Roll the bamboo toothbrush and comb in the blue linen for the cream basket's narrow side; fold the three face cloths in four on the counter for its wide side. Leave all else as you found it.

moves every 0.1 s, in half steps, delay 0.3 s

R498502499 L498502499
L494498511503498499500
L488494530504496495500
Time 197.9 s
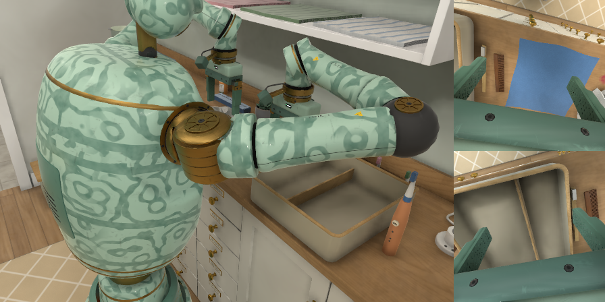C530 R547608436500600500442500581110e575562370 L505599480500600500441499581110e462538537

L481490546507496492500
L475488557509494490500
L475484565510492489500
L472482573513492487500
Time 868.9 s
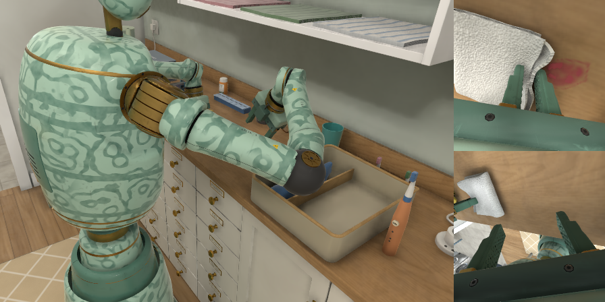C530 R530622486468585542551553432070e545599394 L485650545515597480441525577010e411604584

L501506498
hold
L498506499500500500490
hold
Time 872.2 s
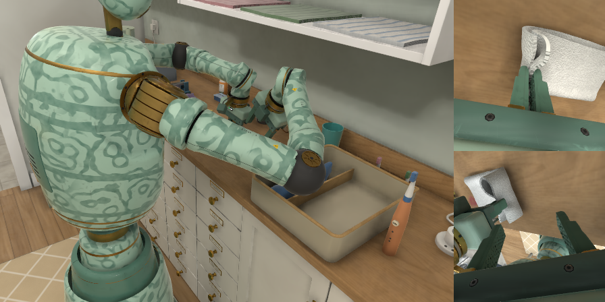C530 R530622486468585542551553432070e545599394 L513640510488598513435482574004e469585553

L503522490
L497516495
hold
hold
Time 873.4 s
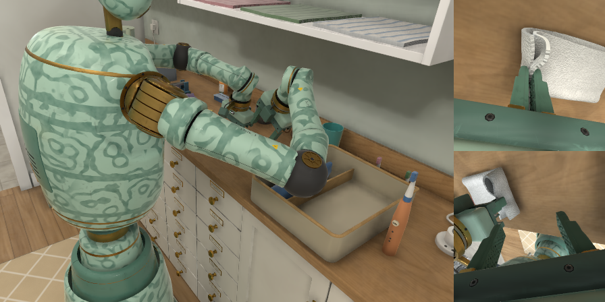C530 R535620480468585542551553432070e544596389 L513640510489598513435483574004e469584554

L480480523495500496500e474490536
L476478528493500496500e466496541
L473482531492500493500e461494544
L472486533492500493500e456494545
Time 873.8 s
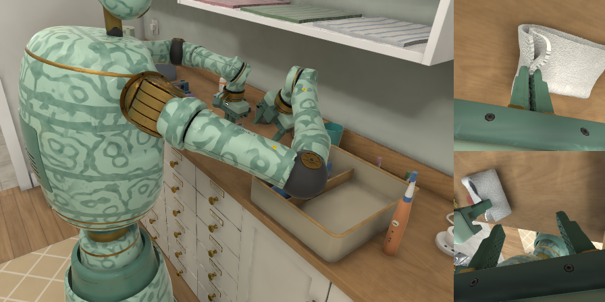C530 R535619479468585542551553432070e544596387 L510636515492599510435487575004e465582560

L469494536490500493500e450504545
L469504538490500493500e443514545
L469512538490500491500e440522542
L469518536490498491500
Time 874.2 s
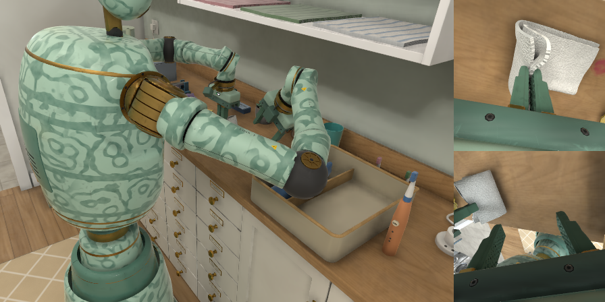C530 R535619479468585542551553432070e544596387 L504631521497600504435495576004e456583569

L472520535492498493500
L472522533491500495500
L476526530494500494500
L479530527494500494500
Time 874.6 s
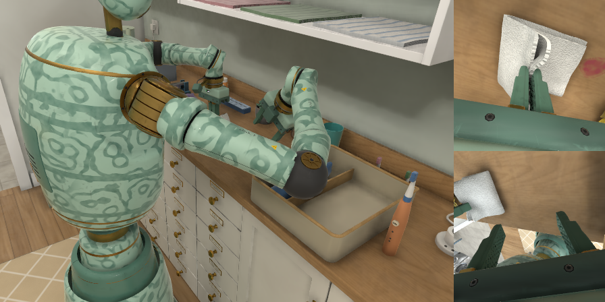C530 R535619479468585542551553432070e544596387 L497634530504600496434505575004e443588578

L480530523495500496500
L483526520495500496500
L486526517
L486526517497500497500
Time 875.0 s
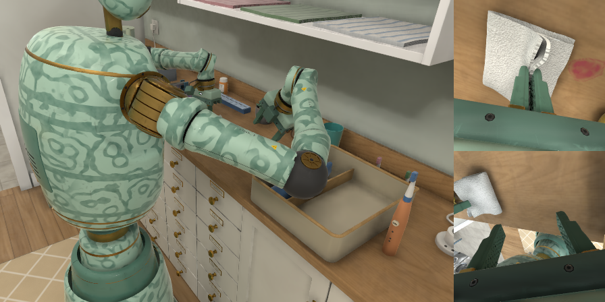C530 R535619479468585542551553432070e544596387 L492640537507599491435512575004e429595583

L487524513497500497500
L490522511497500497500
L490522511
L491520510499500497500e481512500
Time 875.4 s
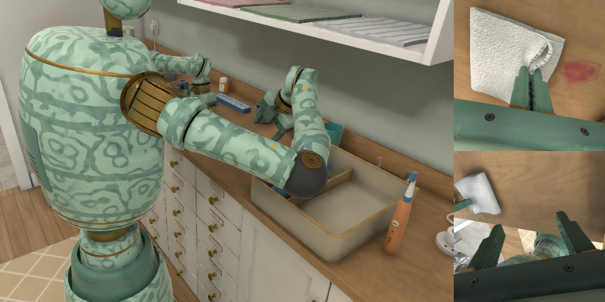C530 R535619479468585542551553432070e544596387 L489645540510599489435515575004e422599584

L494512504e488508498
hold
hold
hold
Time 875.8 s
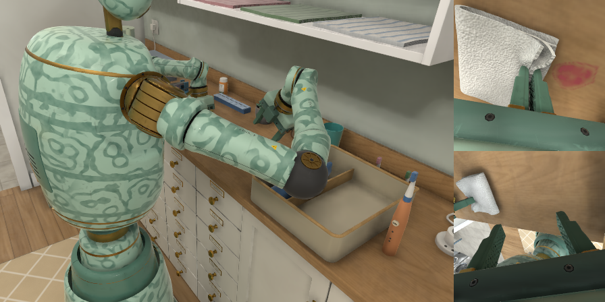C530 R535619479468585542551553432070e544596387 L487648542511599487435517574005e419601584

L493502510500500500522
L484498518500500500536
L484494516
L490490511
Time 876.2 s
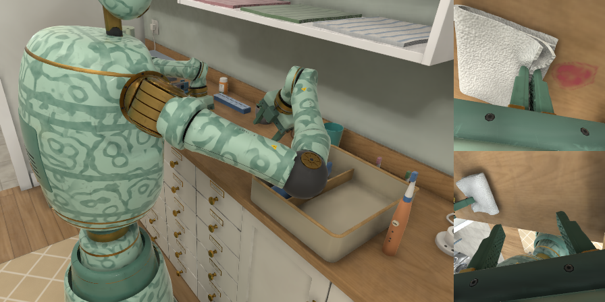C530 R535619479468585542551553432070e544595387 L487648543511599487435517574020e417602584

L494486504
L497482501
L497478501
R497502501500500500497 L497474501500500500504
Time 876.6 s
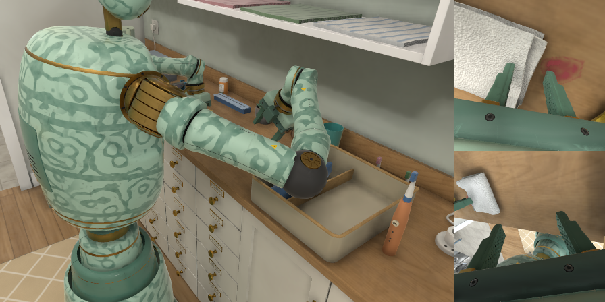C530 R535619479468585542551553432070e544595387 L484646545511599487435517574041e414600586

R490504511498500499500 L500470500
R482506524497500497497 L497468501500500500510
R478508531495500496500 L489472509501500503500
R474510534495500496497 L479478520503502503509
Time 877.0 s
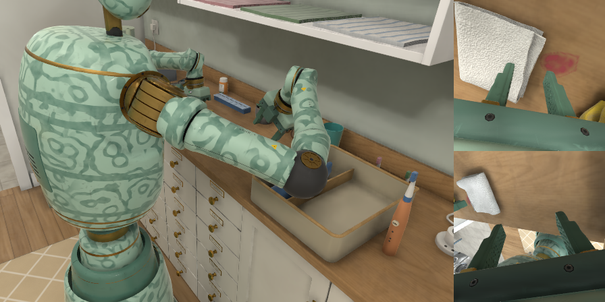C530 R535620480468585542551553432067e544596389 L484640546511599487435517574045e415596587

R471512539495500496500 L470476528505504504500
R465514543496500494496 L464470534505504504513
R463516549494500494500 L457466541506506506500
R460520552492500493496 L452462545508506507512
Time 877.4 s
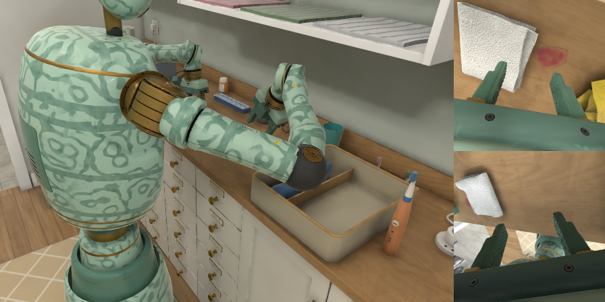C530 R529621488470587538553549430063e546597398 L480633549509599490436514576060e412591588

R459522556492500493500 L449460549508506507500
R459524556494500494496 L451460547508506507509
R459526556494502494500 L455464542508506507500
R459530556494502494497 L461470536506506506507
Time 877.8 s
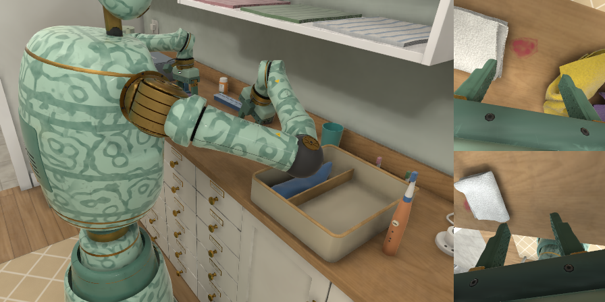C530 R521625499474591533555542428055e548598413 L470625559505600495439507579085e402583590

R461532555494500494500 L467476531504504506500
R464532552495500496500 L475482526503502505500
R469532545495500496500 L486490512
R470532541495500496496 L495498503502500501500
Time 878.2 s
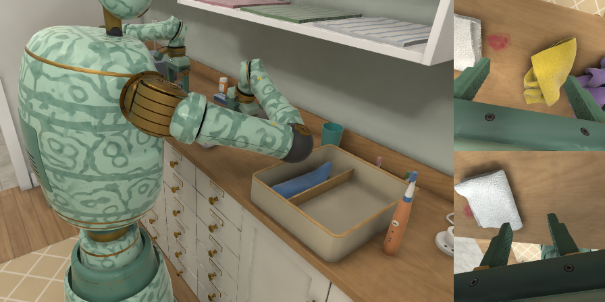C530 R512632511479594528557535425048e545600430 L461617568501600499442501582101e394578590

R474528536497500495500 L500502500502500501500
R478526531497500497500 L500502500
R481524527497500497500
R482520522497500497500
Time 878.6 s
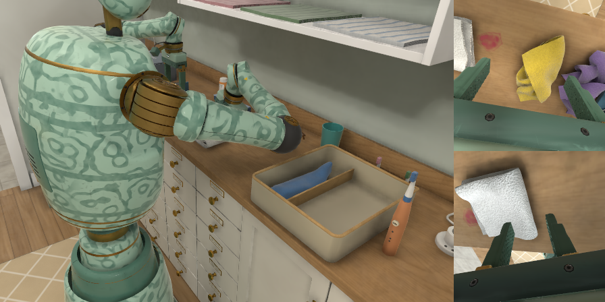C530 R505638521481595524558530424044e541601441 L460616569500600500442499582101e392577590

R489512513
hold
hold
hold
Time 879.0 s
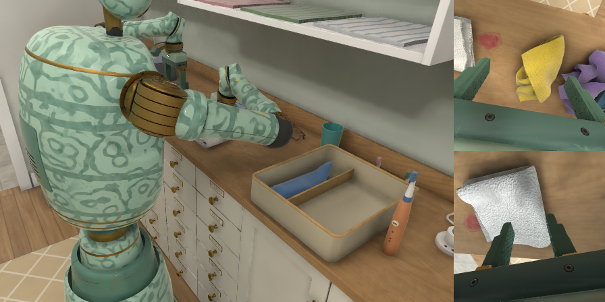C530 R502642526483596521558527423044e538602448 L460616569499600500442499582101e393576590

R498510499
R498518499
R501524498
R501526498
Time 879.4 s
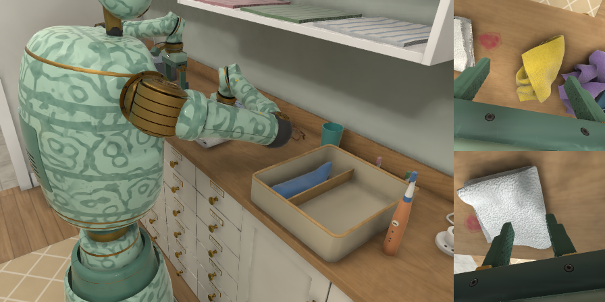C530 R502643526483596522558527423044e538602447 L460616569499600500442499582101e392576590

R500526500e494516498
R500520500
R500512500
hold
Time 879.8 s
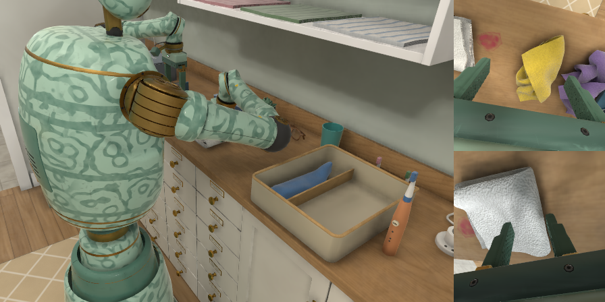C530 R502647525483596522558527423044e537604447 L460616569499600500442499582101e393576590

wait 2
R498504499
R498506499
R497508501
R499510502
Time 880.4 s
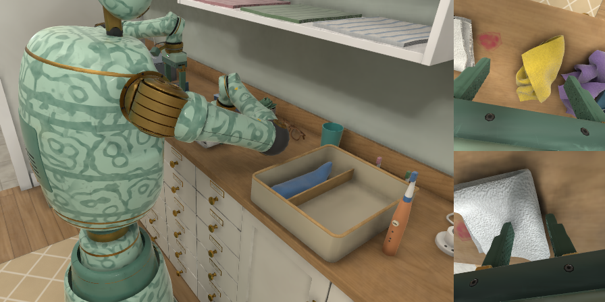C530 R502649526483596522558528423044e537607447 L460616569499600500442499582101e393577590

R499510502
R498510499
R498510499
R499510502
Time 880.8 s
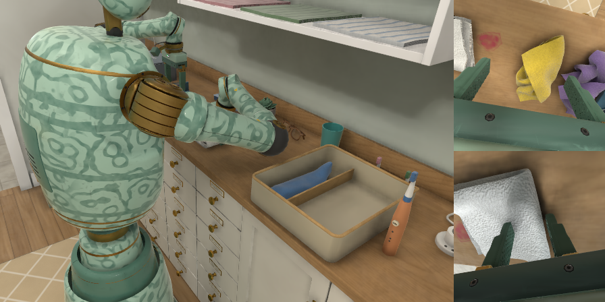C530 R502651526483596522558527423044e536607447 L460616569499600500442499582101e393577590

R499508502
R500502500
hold
hold
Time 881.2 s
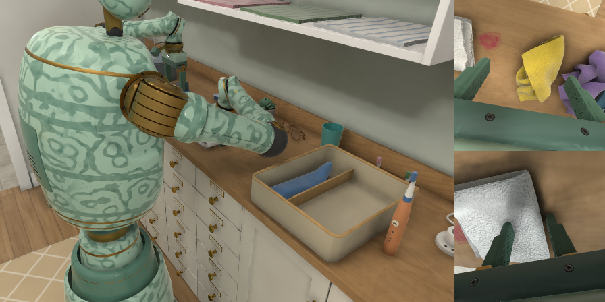C530 R502652526483596522558528423044e536608447 L460616569499600501442499582101e393577590

hold
hold
hold
R498502499500500500493
R497502501
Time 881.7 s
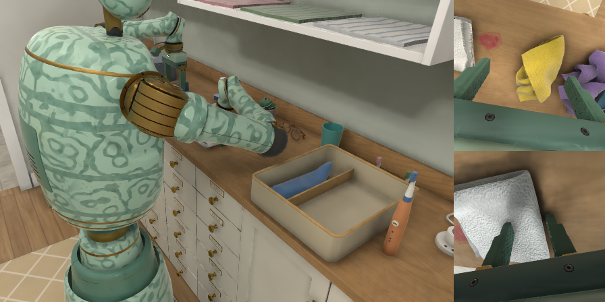C530 R502652526483596522558528423044e536608447 L460616569499600500442499582101e393577590

R496500505500500500490
R496502505
R496504505500500500492
R494502504
R494502504500500500496
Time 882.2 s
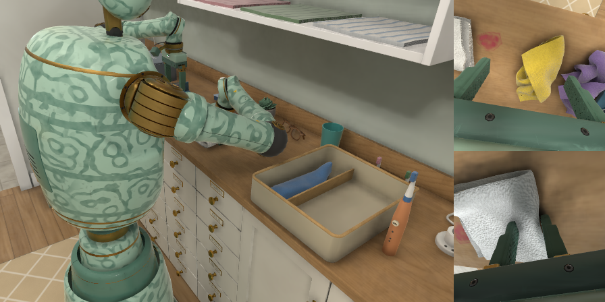C530 R501651527483596522558528424031e535608447 L460616569499600501442499582101e393577590

R496504505
R496504505500500500492
R494502504
R494502504500500500492
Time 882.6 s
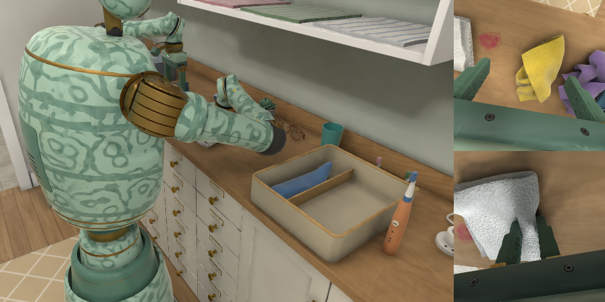C530 R500651528483596522558528423021e535608449 L460616569499600501442499582101e393577590

R494504504500500500492
R495504503
R497504503
R496504505500500500494
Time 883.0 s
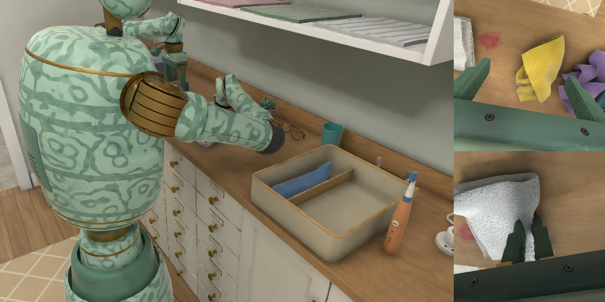C530 R500651529483596522558528424012e534607450 L460616569499600501442499582101e393577590

hold
R497504501500500500495
R497504501500500500495
R497506501500500500495
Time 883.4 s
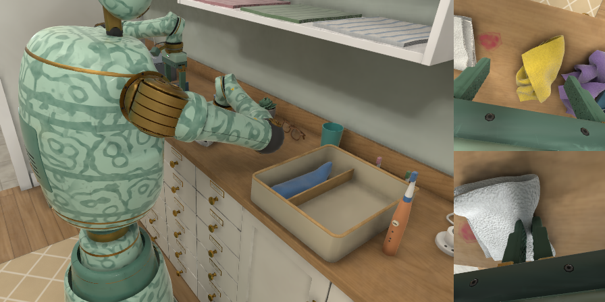C530 R499651530483596522558528424010e534607451 L460616569499600501442499582101e393577590

hold
hold
hold
R496494501498500499500
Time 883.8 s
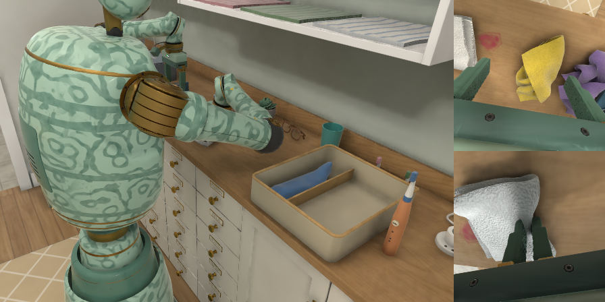C530 R499651530483596522558528424010e534607451 L460616569499600501442499582101e393577590

R495482503496500499500
R494474504496500499500
R497468503497500497500
R498464499495498496500
R496458499495498496500
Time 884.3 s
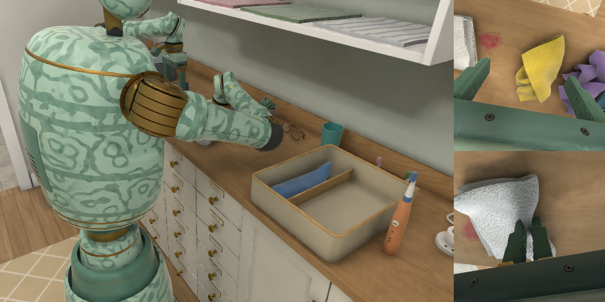C530 R498649530484596521558527423010e534606452 L460616569499600500442499582101e393577590

R499452497495496496500
R499446496495494496500
R500444494495492496500
R501444492493490496500
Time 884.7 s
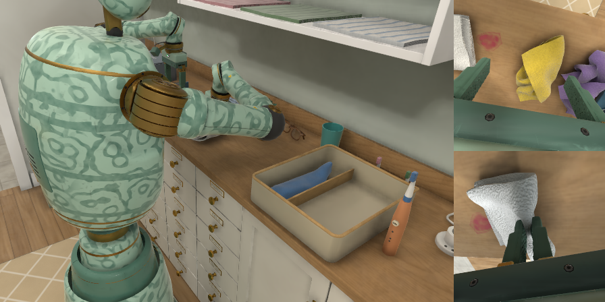C530 R498641531486597518559523423010e534599455 L460616569499600501442499582101e393577590

R504448489495486496500
R507450485497480497500
R511456478497478497500
R516462471497478497500
